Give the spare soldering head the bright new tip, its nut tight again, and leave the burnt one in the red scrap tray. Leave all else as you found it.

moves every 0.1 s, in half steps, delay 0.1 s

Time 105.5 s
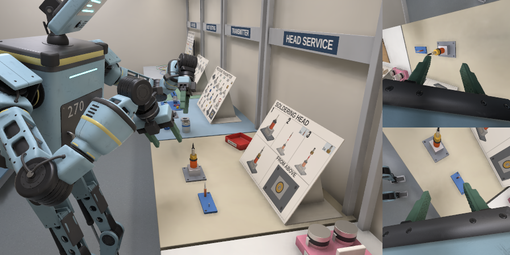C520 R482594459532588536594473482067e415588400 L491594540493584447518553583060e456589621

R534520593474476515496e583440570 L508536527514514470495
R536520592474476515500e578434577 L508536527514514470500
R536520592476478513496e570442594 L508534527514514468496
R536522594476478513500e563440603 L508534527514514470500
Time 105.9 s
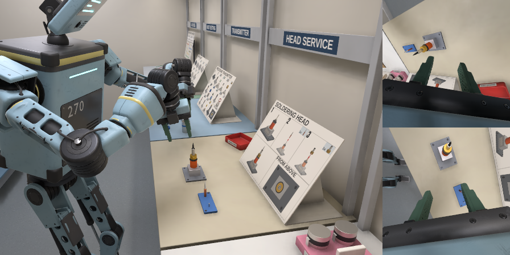C520 R490599479517596522598482503059e434576416 L493602546508590456538538584050e451589627

R534518591476478513497e553442612 L508530527514512470496
R533518583478480513500 L507530525514512472500
R527514570483482510500 L505524521511510477500
R520508549487488506500 L504516513506506485500
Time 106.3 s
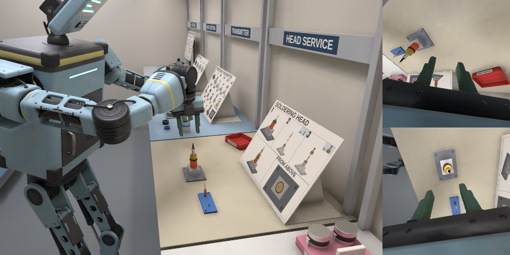C520 R498603498504600506598495521052e446565440 L495609551524590464553519583042e445588633

R512506528494494503500 L503510506503504490500
hold
hold
R500500500
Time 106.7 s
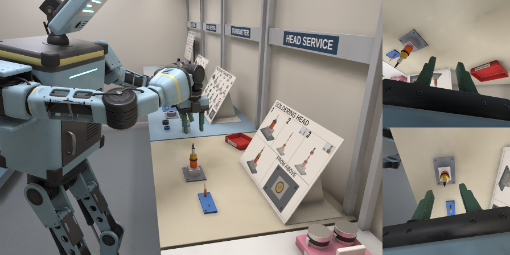C520 R501604505500600500596500527052e448561452 L496611554530589466557512581042e443588635

R500500502500500500500
hold
hold
R500508498500504500500
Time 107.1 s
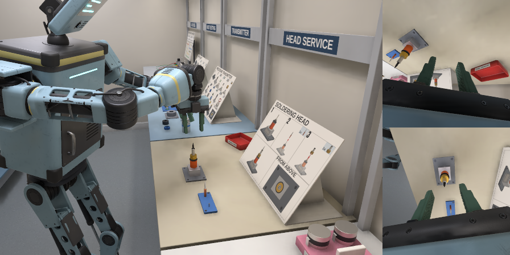C520 R501604505500600500596500527052e448561452 L496611553530589466557512581042e443588635

R499518496500508500500
R497532494500516500500
R497544492502524500496
R497552492502530502500
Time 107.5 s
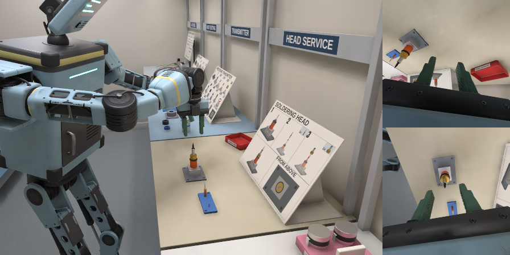C520 R501608505500600500598500521052e447563451 L496611553530589466557512581042e443588635

R499554492500534502493
R499554496500536500500
R498550500500536500496
R498542500502536500500
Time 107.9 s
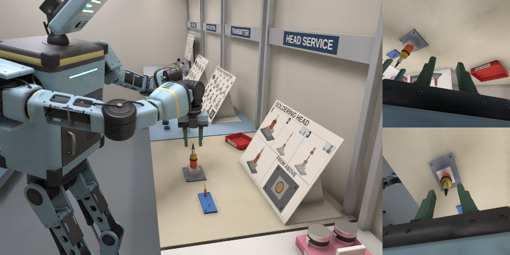C520 R500620503499600500600501496044e446570450 L496611553530589466557512581042e443588635

R500536502502536500500
R502530500500534500500
R500524502500530500497
R500516500500522500500
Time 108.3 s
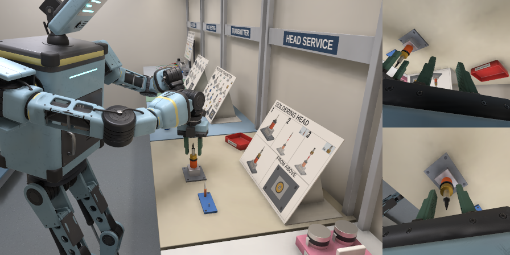C520 R500628503499600501595501470040e445575451 L496611553530589466557512581042e443588635

R500510500500522500500
R500506500500552500500
R500502500500590502500e493518507
R500500500500608502500
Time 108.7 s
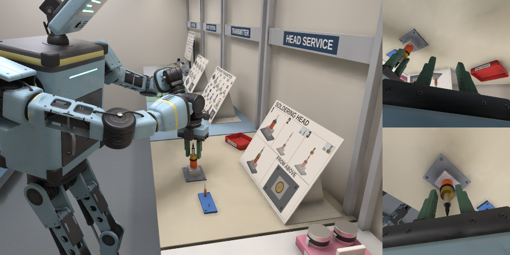C520 R500631503499600501585501447037e444577451 L496611553530589466557512581042e443588635

R500500500500612500500
R500498500500612500500
R500498500498612502500
R500500502498612502500
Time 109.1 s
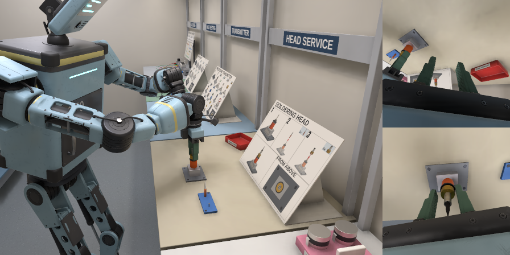C520 R500630503499600502519502402037e443580453 L496611553530589466557512581042e443588635

R500500502500612500500e492518513
R500500498500612500500
R500500498500612502500
R500502500500612502500
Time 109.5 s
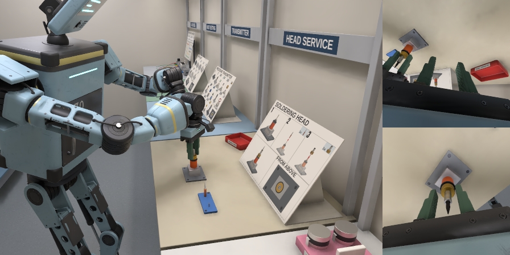C520 R500630503499600501440501420037e441583455 L496611553530589466557512581042e443587635

R502500502498612502500
R502498500498612502500e491518519
R500500500500604502500
R500500500500566500500
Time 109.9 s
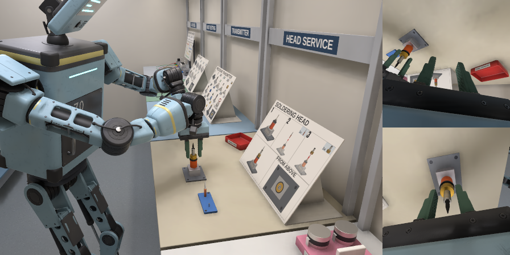C520 R500630503498600501400498491037e440586458 L496611553530589466557512581042e443588635

hold
hold
R500502500500500500478
hold
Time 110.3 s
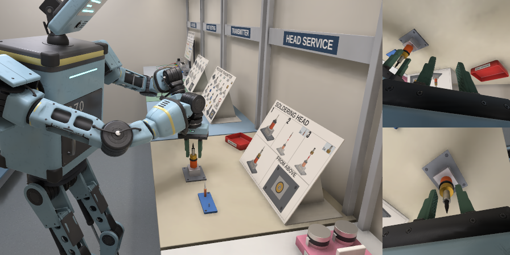C520 R500631503499600501402498520037e439588459 L496611553530589466557512581042e443588635

R500500500
hold
hold
hold
R500500500500480500500e506488489
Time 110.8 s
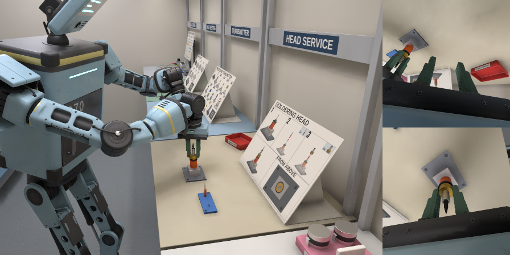C520 R500631503498600501402498520025e439588459 L495611553530589466557512581042e443588635

R500500500500456500500e513474476
R498500500500426498500
R498500498500400498500
R498500498500388498500
